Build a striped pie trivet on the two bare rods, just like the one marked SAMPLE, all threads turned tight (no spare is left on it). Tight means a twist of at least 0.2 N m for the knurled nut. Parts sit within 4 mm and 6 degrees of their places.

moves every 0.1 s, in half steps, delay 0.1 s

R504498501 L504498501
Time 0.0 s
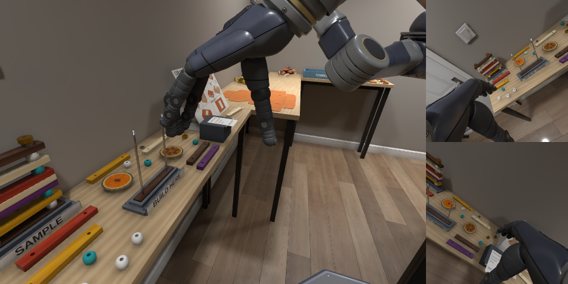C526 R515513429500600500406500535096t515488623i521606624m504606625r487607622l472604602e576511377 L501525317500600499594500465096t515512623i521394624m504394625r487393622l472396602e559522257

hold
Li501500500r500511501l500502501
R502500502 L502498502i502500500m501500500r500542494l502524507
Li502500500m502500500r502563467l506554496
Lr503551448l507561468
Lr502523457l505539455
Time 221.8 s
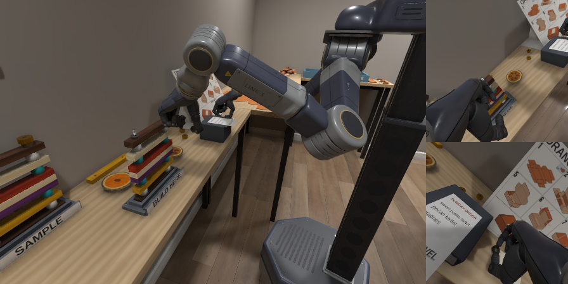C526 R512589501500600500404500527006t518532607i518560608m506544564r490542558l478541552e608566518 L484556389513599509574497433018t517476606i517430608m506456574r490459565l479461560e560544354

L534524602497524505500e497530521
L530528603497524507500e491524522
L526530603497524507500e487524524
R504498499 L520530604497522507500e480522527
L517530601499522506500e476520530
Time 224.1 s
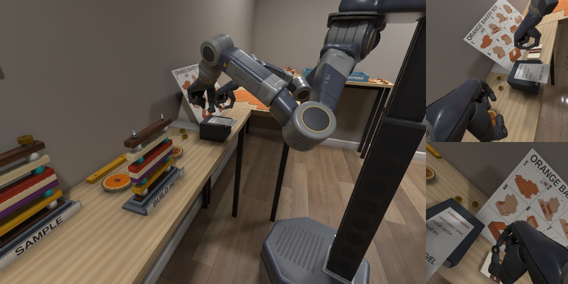C526 R512575501500600500404500527006t518532607i518560608m506544564r490542558l478541552e607552518 L493556434506600502548499412018t517476606i517430608m506456574r490459565l479461560e552540365

R504460501e500458500 L504458499e500460502
R502456500e500458500 L504456501e498458502
R502458500e498458500 L504458501e498458500
R504458499e498460500 L502458502e498460500
R504460501e500460500 L502460500e500462502
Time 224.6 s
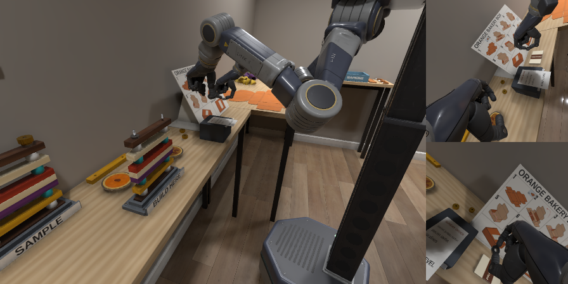C526 R512564500500600500404500527006t518532607i518560608m506544564r490542558l478541552e607541518 L493545434506600502548499412018t517476606i517430608m506456574r490459565l479461560e552529365

R502460502e500458500 L504460499e500460502
R502462502e500458500 L504462499e502460500
R504470499e504462499 L504470501e504464501
R504484499e504478499 L504484501e502480502
L502494500
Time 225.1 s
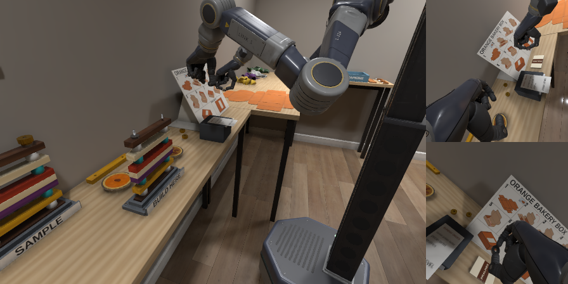C526 R512555500500600500404500527006t518532607i518560608m506544564r490542558l478541552e608532518 L493536434506600502548499412018t517476606i517430608m506456574r490459565l479461560e553520366

hold
hold
hold
hold
B501503502
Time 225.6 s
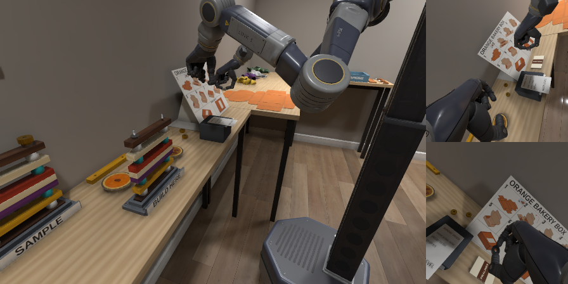C526 R512555501500600500404500527006t518532607i518560608m506544564r490542558l478541552e607532518 L493536434506600502548499412018t517476606i517430608m506456574r490459565l479461560e553520366

B504510506
B507521512
B510531519
B513539524
B516546528
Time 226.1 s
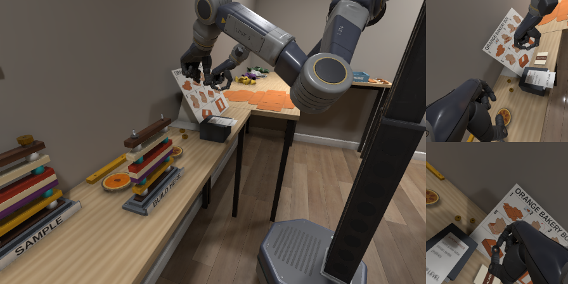C526 R502555490500600499403500523006t518532607i518560608m506544564r490542558l478541552e593532509 L486535422505600501552498414018t517476606i517430608m506456574r490459565l479461560e546520354

B517552531
L504498499 B517555533
B517555534
B517554534
B517552532
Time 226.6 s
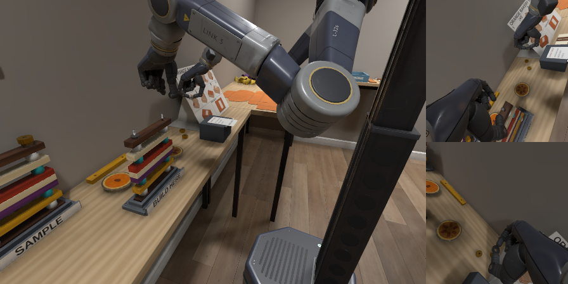C526 R473555453500600500401500511006t518532607i518560608m506544564r490542558l478541552e560532484 L465536385506600503562499421018t517476606i517430608m506456574r490459565l479461560e534520324

B516547529
B513540525
B510532520
B508523514
B505512507
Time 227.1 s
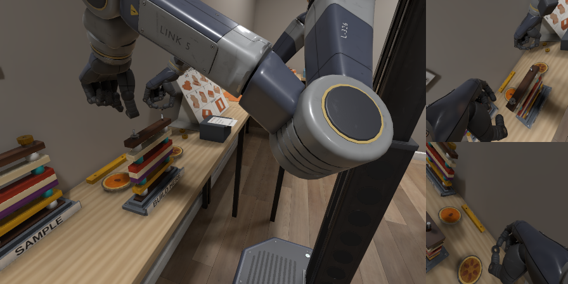C526 R453555423501600500400501501006t518532607i518560608m506544564r490542558l478541552e540532464 L452536354506600503569499427018t517476606i517430608m506456574r490459565l479461560e528520303

hold
hold
hold
Rt499504497i501496499r499501499
hold
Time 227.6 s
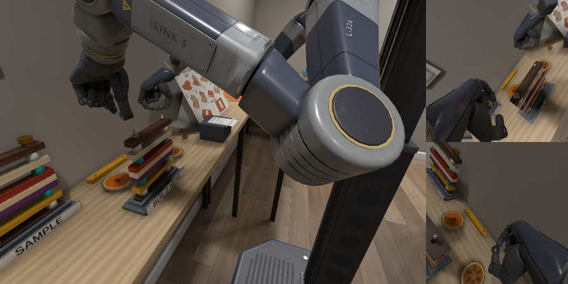C526 R453554422500600500400500501006t518532607i518561608m506544564r490542558l478541552e539532464 L452535353505600503569498428018t517476606i517430608m506456574r490459565l479461560e527520302

hold
hold
hold
hold
R510490488
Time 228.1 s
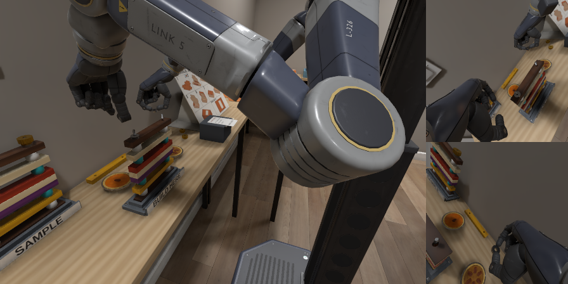C526 R452555421500600500400500501005t517533606i518561609m506544564r490542557l478542552e539532463 L451535352505600503569499428018t517476606i517430608m506456574r490459565l479461560e527520302

R518480469
R528470445
R538464430t500502499
R541464425500502500500
R538468432
